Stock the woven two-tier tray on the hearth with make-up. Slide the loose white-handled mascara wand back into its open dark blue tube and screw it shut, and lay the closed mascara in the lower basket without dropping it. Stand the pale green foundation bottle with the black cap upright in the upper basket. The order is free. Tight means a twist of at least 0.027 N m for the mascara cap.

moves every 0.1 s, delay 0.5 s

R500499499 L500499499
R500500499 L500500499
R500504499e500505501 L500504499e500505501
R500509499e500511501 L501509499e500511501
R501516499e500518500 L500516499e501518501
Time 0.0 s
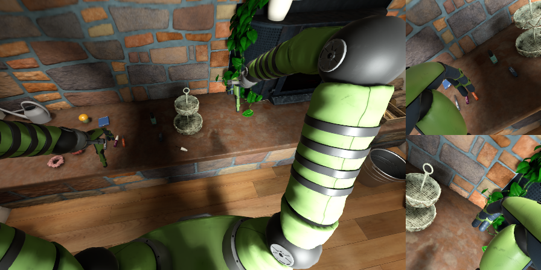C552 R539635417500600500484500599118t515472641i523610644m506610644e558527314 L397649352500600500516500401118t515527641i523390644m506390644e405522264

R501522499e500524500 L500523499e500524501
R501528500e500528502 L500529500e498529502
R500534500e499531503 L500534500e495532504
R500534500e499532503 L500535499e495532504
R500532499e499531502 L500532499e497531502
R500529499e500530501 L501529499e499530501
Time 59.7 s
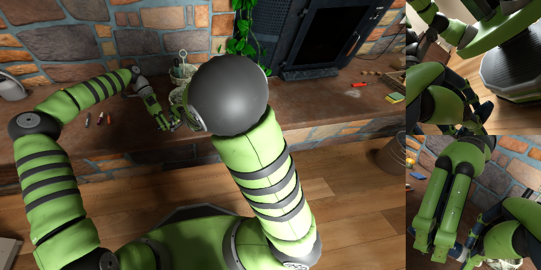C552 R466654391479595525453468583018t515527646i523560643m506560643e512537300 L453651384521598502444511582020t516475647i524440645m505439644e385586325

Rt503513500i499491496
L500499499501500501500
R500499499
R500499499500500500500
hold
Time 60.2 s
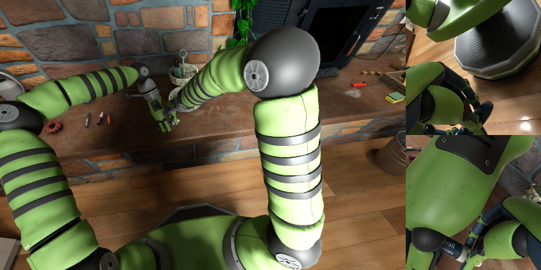C552 R466653392499600500445500584018t515527646i523560643m506560643e531538315 L453651384502596526450478584020t515475647i524440644m505439644e387575319

Rt501507500i499495498m500497499 L501499500
Rt500501500i500499500m500499500
R501499499501500501500t500499500i500501500m500501500
Rt500499500i500502500m500502500 Lt500486500i498512495m501506497
R501500498504501503500t500498501i500502500m500502500 L500499500497499498500
R502501497509502507500t500497500i500502500m500503500 L499499501492498493500
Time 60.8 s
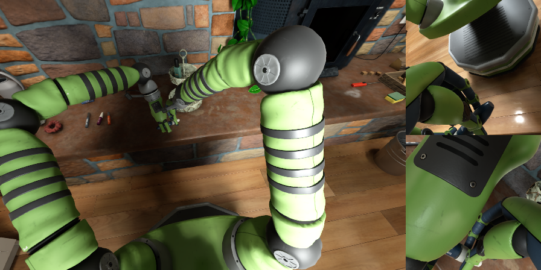C552 R466653392499600499445501584019t515527647i523560643m507560643e532538316 L453650384501596527450477584020t515475647i524440644m505439644e387574319

R502502496513503511500t500493500i500504500m500503500 L498500502486496489500
R503501495517504514500i500502500 L497500503482496485500
R504500495519505515500i500500501 L497501503480495484500
R504499495520505516500i500499500 L497501503480495484500
R505499496521505516500 L497501503480495484500
R504500496521505516500 L497501503481496484500
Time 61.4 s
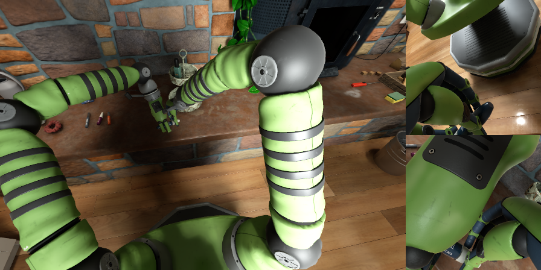C552 R466653392493600506446492584028t515522647i523564643m507564644e526536310 L453651384506598521448485584020t514475647i524441644m506439644e386577321

R504501496521505516500 L497501503480496484500
R504502496521505516500 L497502503480495484500
R503503496521505516500 L497502503480495484500t502486499i498511496
R503504496521505516500 L498503502480495484500
R502505496521505516500 L498503502480495483500
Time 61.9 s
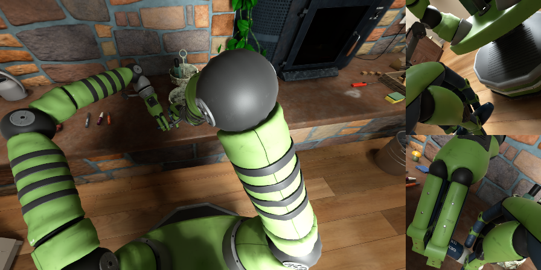C552 R466653391476593528455463582032t515518647i523564643m507565644e504540295 L453651384524597498443516581020t514475647i524441644m506439644e386591327

R502506496520505516500e462544515 L498504502480495484500
R503506497520505516500e464547517 L498504502480495484500
R502506497520505517500 L498504501480496484500
R501507497520505517500 L498504501481496484500
R501507497520505517500 L499504500480495484500
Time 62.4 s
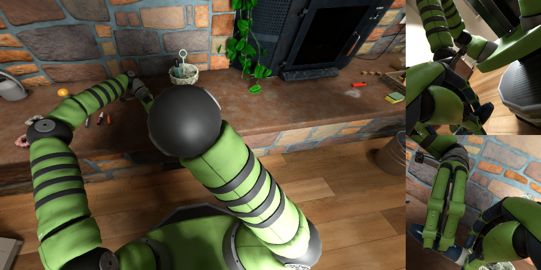C552 R466653391461574554471434570032t515518647i523564643m507565644e488552295 L453651384545586475446549568020t515475647i523441644m506439644e386606331

R500507497520505517500t500503500i500496500m499496500 L499504500480495484500t503486500
R501507498520505517500i499498500m499499500e476556516 L500504500480495484500
R501506498518504514500t500509500i499495499m500497499e476553507 L499503500483496486500
R501504498512502509500t500515500i499492497m500496498e481539500 L500502499489497490500
Rt501515500i499491497m500494498 L500500499
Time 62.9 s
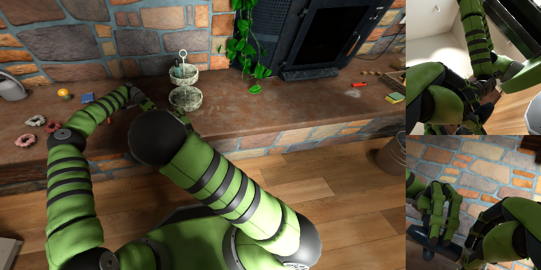C552 R466653391452547574492414550032t515518647i523564643m507565644e476569302 L453652384564564458456576548020t515475646i523441644m506439644e387621334

Rt500495500i501501501m500500501
R500499500t500502500i500499500
Rt501510500i499496499m500499500
Rt501518499i499492497m500497498 Lt500486500
Rt501515499i499491497
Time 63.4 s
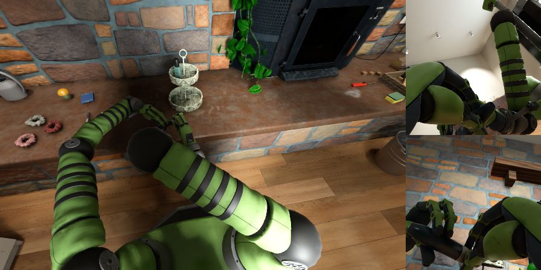C552 R466654391450520584511405529019t515526647i523560643m506560642e468586305 L454652383576541450469591527020t517475647i523440644m506439644e387632333

R501498500498500498500t502514499i499490497m500495498 L501499500502501502500
R501496500492498494500 L502497499508502507500
R501495500486497489500 L502495499514504512500
R500493501482496486500 L503494499518505515500
R500493501480496484500 L503494499520505516500
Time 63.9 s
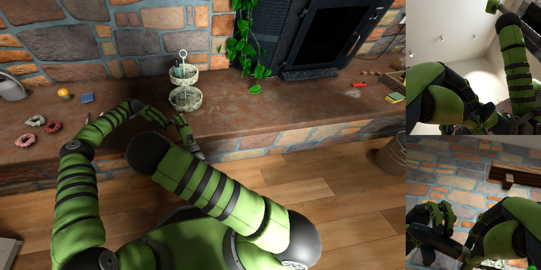C552 R466654391450519584511405528017t514529647i523560643m506561643e468587305 L454652384577540450470592526020t516475647i523440644m506439643e387632333

R500493501480495484500 L503494498520505517500
R500494501480495484500e523452479 L503494498521505517500
R500494501480495484500e526454480 L503494498521505517500
R499494501480495483500 L503495498520505516500
R499494502480495483500 L503495497520505516500
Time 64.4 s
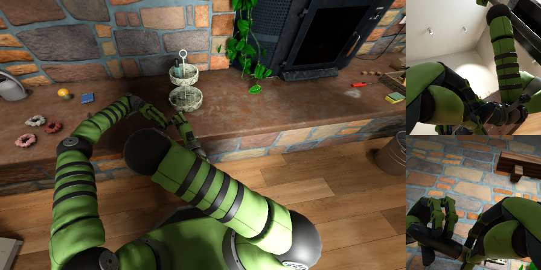C552 R466654391450535579500409541017t514528647i523560643m506560643e471576300 L454652384570555453461583539020t516475647i523440644m506439643e387623334

R499494502480495484500 L504495497520505516500
R499494503480495484500 L504495497520505517500
R499494503480496484500 L504495497520505517500
R498495503479496483500 L504496496520505517500e498465488
R498495503479496483500 L504496496521505516500t499486499e498465487
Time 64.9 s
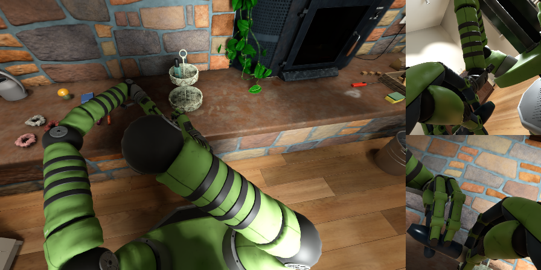C552 R466654391456565562479425563017t514528647i523560643m506560643e482558293 L453652384552579468448559562020t517475647i523440644m506440643e386608332

R498496503480495483500t503515499i498490496m500496499 L504497496521505516500
R498496503480495484500 L504496496520505516500
R498496503480495484500 L504497496520505516500
R498496503481495485500 L504497496519504515500
R498496504483496486500 L504498497517504514500
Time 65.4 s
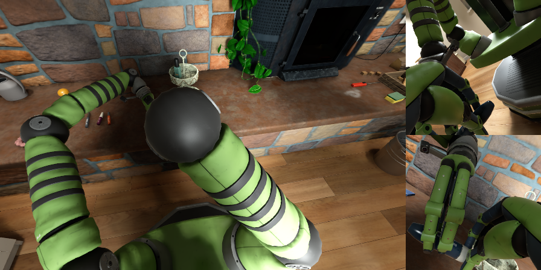C552 R466653391470587539461452578017t514528647i523560643m506560643e497543292 L453651384531594489443528577020t517475647i523440644m506440643e386593328

R499495505486497488500 L504498497515503512500
R499494504489497490500 L503499498512503510500
R500495502492498494500
L501499499505501504500
L501499499502500501500
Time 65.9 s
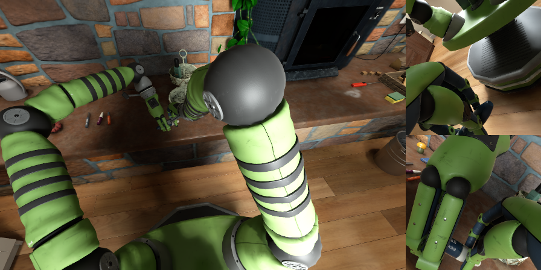C552 R466654391489599512448484584017t515528646i522560643m506560643e520536306 L453651384511598514446494584020t516475647i523441644m506439643e386579322

hold
hold
hold
hold
R499500500498499497500 L501499499503501502500
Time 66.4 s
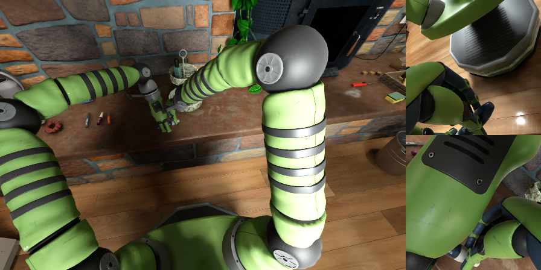C552 R466653392499600499445500584015t515529646i522560643m506559643e534538317 L453651384501596527450478584020t515475646i523441644m506439643e387574319

R499499500495499495500 L501499499505501504500
R498499501492498493500 L502499498508502506500
R499498501491498493500 L502499498508502507500
R499499500t502514499i499487496m500496499
hold
hold
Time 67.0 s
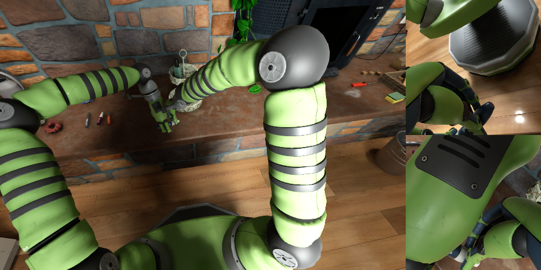C552 R466653392501600497445503583015t515529646i522560643m506559643e535539319 L453651384500596529451475583020t515475646i523441644m506439643e387573319

hold
L500498500501500500500
Lt503486500m499506498
hold
Rt501507500i499494498m500499499
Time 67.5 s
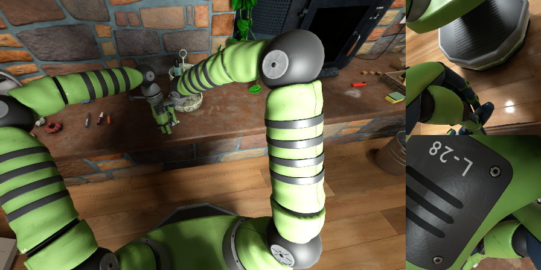C552 R466652392507599489444513582012t515531646i523558643m506557643e537542324 L453651384495594535454467582020t514475646i523441644m507439643e389570317

Rt500499500i500499500m499500500
Ri500501500m500501500
Rt500498500i500501500m500502500
Rt500498500i500502499m501503500
Rt500497500i500502499m500503500
Rt500488500i500509500m500508500
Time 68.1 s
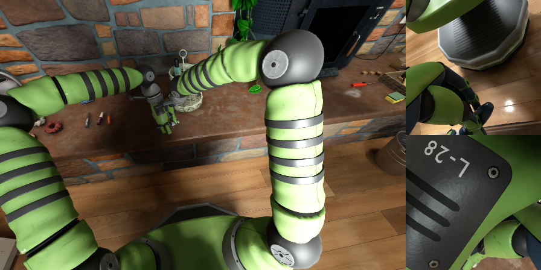C552 R466652392507599489444513582013t515530646i523558643m506557643e537542324 L453650384495593536454466582020t515475647i523441644m506439644e389569317

Rt500485500i500513501m500510501
Ri500511501
Ri500502501m500503501
R503494500500501501500t500494500i500502500m500504500
R506486501500502504500i500500499m500503500
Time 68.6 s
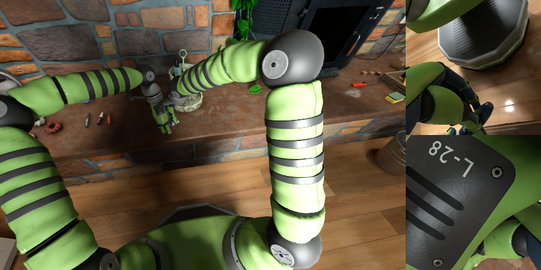C552 R466652392507599489444513582020t515527646i523563643m506561643e537542324 L453650384495593536454466582020t515475647i523441644m506439644e389569317

R511475503499503507500i500499500 L500502501499498499500
R515466504499504511500 L499505505498495496500
R518460505500505512500 L497510510497491492500
R521460506501506512500 L495514515496488488500
R520464507502505510500 L494517519496485485500
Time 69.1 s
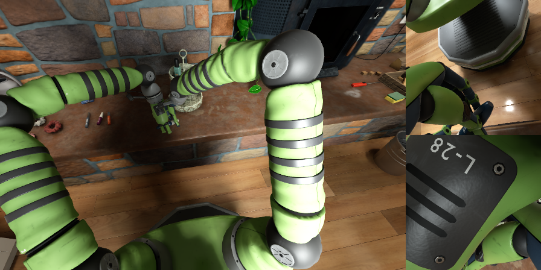C552 R466652392507599489444513582047t515511646i523574644m507572644e538542324 L453650384495593536454466582020t516475647i523440644m506439644e389569317

R519471508502504508500 L494518521496484483500
R514480506502503505500 L494518523496483482500
L494518523497482481500
L494517524497482481500
L494515524497482481500
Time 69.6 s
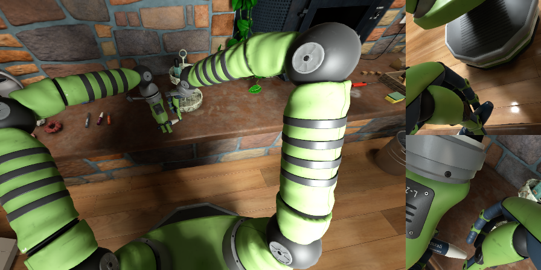C552 R471639394493599489448505585049t515509646i523573644m507573644e552537319 L453654387500595532444473579020t516475647i523440644m506439644e385575319

L495513524497482481500
L495512524498482481500
L496511524498482481500
L496510524499482482500
L496509524499482482500
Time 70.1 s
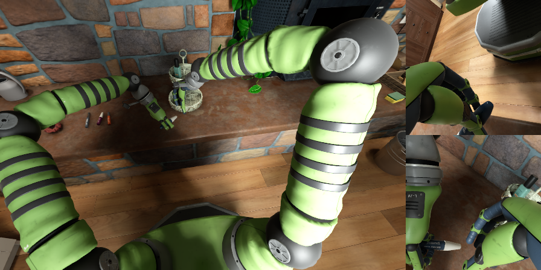C552 R475633396487599492450501587049t515509646i523573644m507573644e556536317 L451661397518594529422496562020t516475647i523440644m506439644e378588320

L497508524499482481500
L497508523499482481500
L498507523499483480500
L498506523499483481500
L498505524499483481500
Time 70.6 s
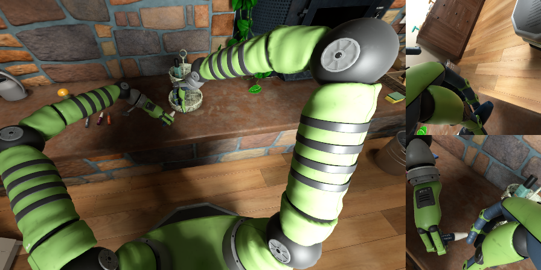C552 R475633396487599492450501587049t515509646i523573644m507573644e556536317 L451666406532589531411516544020t516475647i523440644m506439644e371601319

L499504524500483481500
L499503523500483480500
L500502523500483480500
L500501523500483480500
L501501524500483480500
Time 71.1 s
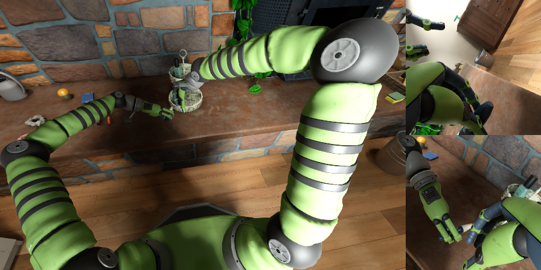C552 R475633396487599492450501587049t515509646i523573644m507573644e556536317 L450668415546580538411540522020t516475647i523440644m506439644e366616317

L501501525500483480500
L504501530500485482500
L507502538500488486500
L512502546501492490500
R501499500 L515503551
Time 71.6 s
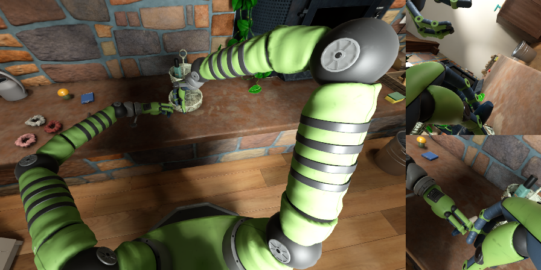C552 R475633396487599492450501587049t515509646i523573644m507573644e556536317 L451669425555567549422563502020t516475647i523440644m506440644e364633315

L516503552
L517504552
L516503548500499500500
L514502542
L510501531
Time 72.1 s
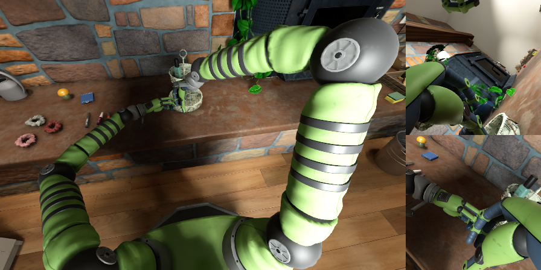C552 R475633396487599492450501587049t515509646i523573644m507573644e556536317 L454669442559555559438578489020t516475647i523440644m506440644e374647320

L506500518
hold
R500499499
hold
hold
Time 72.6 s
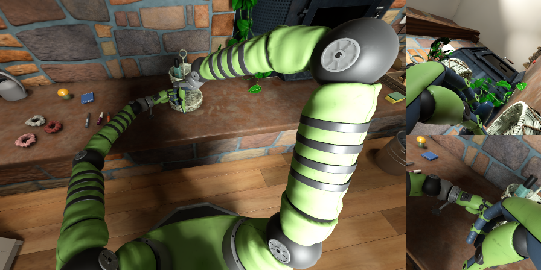C552 R475633396487599492450501587049t515509646i523573644m507573644e556536317 L459671460559555559439578489020t516475647i523440644m506440644e396645335

L501501499499500504500
L501503500498500508500
L502505500497500512500
L502506501496500513500
L502506501495500514500
L502507501495500515500
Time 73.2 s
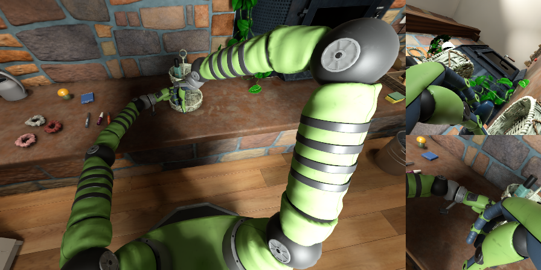C552 R475633396487599492450501587049t515509646i523573644m507573644e556536317 L460671462559555560439578489020t516475647i523440644m506440644e399645336

L502506501495500515500
L503507501495500515500
L503507501495500515500
L503508501495500515500
L503507501496500515500
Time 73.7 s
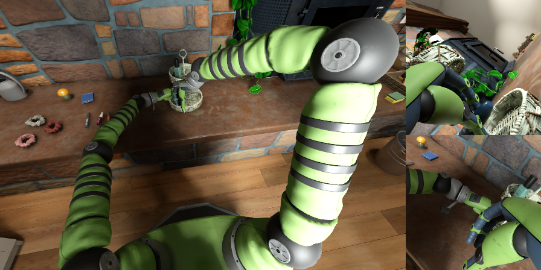C552 R475633396487599492450501587049t515509646i523573644m507573644e556536317 L460675462548567556426566485020t516475647i523440644m506440644e399638338

L503508501496500515500
L503507501496500515500t500486500i498512495
L503508501495500515500
L503508501495500515500
L503507501495500514500
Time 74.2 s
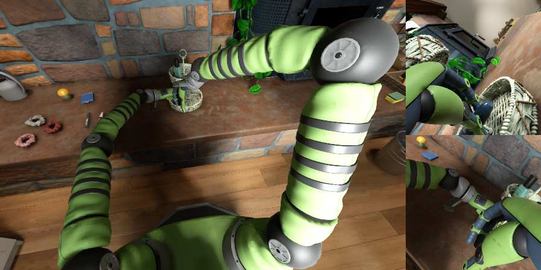C552 R475633396487599492450501587049t515509646i523573644m507573644e556536317 L460678463535578552416550482020t516475647i523440644m506440644e403630341

L503507500496500513500
L503506500496500511500
L502503500498500508500
Lt503485500i498511496
hold
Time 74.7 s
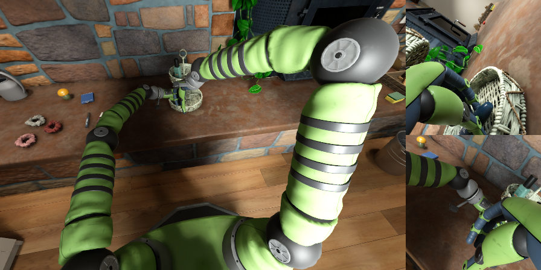C552 R475633396487599492450501587049t515509646i523573644m507573644e556536317 L461682463519586547407532479020t514475647i523441644m506440644e411624343

L500499499
hold
hold
L500500499500500501500
L501503499499500502500
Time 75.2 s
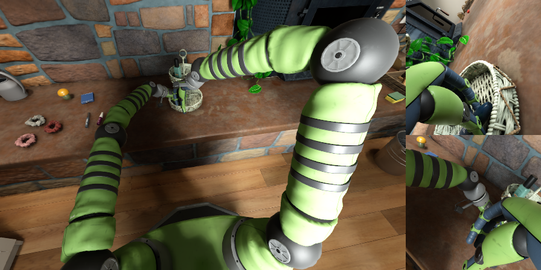C552 R475633396487599492450501587049t515509646i523573644m507573644e556536317 L461685463508590544404519479020t515475647i523441644m506440644e417622345

L501505499498500504500
L502506500498500505500
L501506500498500506500
L501506500499500506500
hold
L499498499500500499500
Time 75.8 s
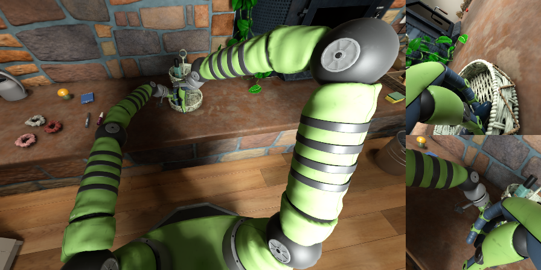C552 R475633396487599492450501587049t515509646i523573644m507573644e556536317 L461686463507590543404517479019t515475647i523441644m506440644e418623345

hold
hold
hold
L500499499501500499500
hold
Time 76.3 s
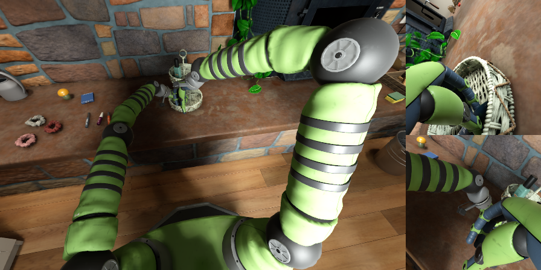C552 R475633396487599492450501587049t515509646i523573644m507573644e556536317 L461687464501591541403511478019t515475647i523441644m506440644e423623346

Lt501492500i499507498m500503499
Lt500499500i500501500m500501500
Lt500501500i500499500m500499500
Lt500501500i500499499m500498499
Lt500502500i500498499m500498499
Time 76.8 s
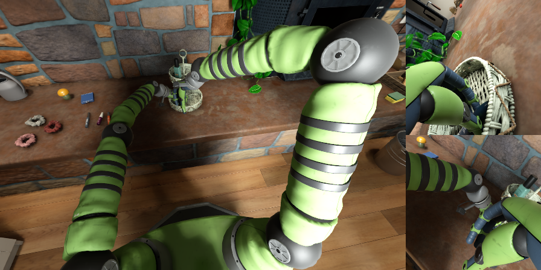C552 R475633396487599492450501587049t515509646i523573644m507573644e556536317 L461687463504591542403514478019t515475647i523441644m506440644e421623345

Lt500503500i500498500m500497500
Lt500504500i500497500m500497500
Lt501504500m500499500
Lt501504500
hold
